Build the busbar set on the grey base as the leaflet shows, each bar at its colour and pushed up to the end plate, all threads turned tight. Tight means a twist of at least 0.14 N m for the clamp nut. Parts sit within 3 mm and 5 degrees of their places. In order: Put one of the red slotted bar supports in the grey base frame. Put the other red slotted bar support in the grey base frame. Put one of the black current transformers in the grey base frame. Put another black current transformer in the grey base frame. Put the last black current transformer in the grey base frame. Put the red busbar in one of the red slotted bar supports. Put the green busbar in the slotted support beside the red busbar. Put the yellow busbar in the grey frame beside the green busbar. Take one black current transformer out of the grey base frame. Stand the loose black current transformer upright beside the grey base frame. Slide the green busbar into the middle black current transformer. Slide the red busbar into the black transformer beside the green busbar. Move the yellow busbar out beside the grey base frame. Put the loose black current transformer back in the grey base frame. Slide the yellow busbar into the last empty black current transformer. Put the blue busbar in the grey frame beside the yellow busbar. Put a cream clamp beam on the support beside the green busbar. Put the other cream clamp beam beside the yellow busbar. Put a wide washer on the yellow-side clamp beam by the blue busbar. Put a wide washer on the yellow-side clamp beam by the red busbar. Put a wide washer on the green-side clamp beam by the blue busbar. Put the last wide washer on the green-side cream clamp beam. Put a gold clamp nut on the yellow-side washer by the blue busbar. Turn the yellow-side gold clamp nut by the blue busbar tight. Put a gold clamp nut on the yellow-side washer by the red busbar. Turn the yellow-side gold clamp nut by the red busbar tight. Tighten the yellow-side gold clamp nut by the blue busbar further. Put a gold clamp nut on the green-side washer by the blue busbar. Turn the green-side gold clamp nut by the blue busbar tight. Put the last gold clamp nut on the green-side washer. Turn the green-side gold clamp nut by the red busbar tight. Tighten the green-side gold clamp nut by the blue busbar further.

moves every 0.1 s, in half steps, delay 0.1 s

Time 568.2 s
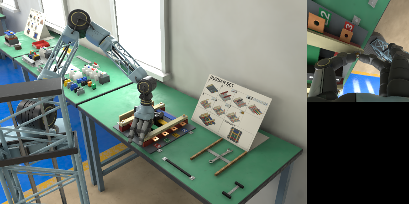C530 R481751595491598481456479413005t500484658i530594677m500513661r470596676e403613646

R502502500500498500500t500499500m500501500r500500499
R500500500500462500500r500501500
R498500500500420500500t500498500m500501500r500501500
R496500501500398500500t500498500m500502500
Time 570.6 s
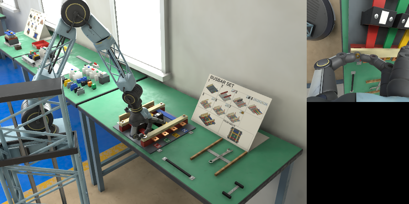C530 R481751595514598514567480572008t500483658i530621660m500514660r470625657e419580577

R502498498502454500500t500500499m500499499
R500500500500478500500t500501499i500502498m500495497r500497503
R498500500500516502500t500503497i500498502m500492495r500493506
R498500500500552500500t500505497i500494505m500491495r500493506
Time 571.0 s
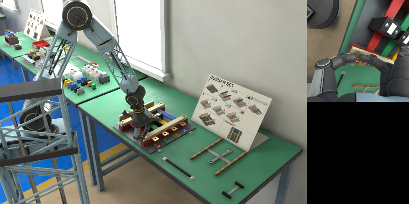C530 R481751595510598518546479586006t500484658i530620661m500513660r470624658e422581569

R498500500500568500500i500493506r500492506
R498500500500566500500i500492506m500490495r500492506
R498500500500562500500i500494504r500492506
R498500500498560500500i500495503r500492505e477500553
